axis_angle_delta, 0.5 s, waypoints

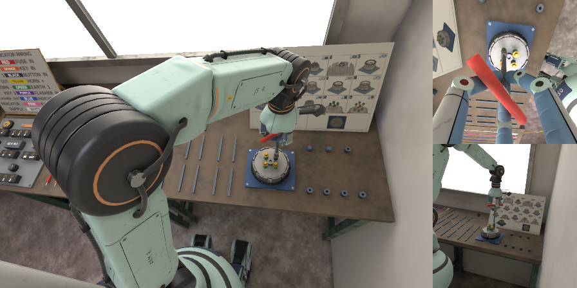R 359 -230 215, 0 0 -100, -92 39 0, 4, tips 0 -12 146, 8 4 147, -8 4 147. Base. Camera 21 -212 810, 45 23 -87, 15 -97 -18

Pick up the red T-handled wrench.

position: 0.1 -0.1 1.0; rotation: 0.00 0.00 1.00 24.7; gripper: 0.0; thumb: 0.0 1.1 -0.5; index: -1.4 -0.8 -0.8; middle: 1.3 -0.8 -0.8
base: 0.0 0.0 0.0
